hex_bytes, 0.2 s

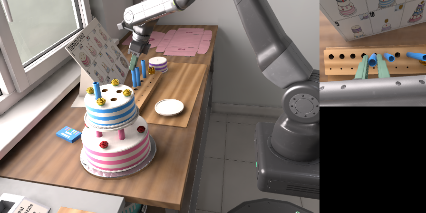R -138 468 1065, -34 94 8, 23 0 97, 17. Base. Camera 612, -3 53 84, 100 6 0

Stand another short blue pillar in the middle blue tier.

8826D7655800800800E60800800800
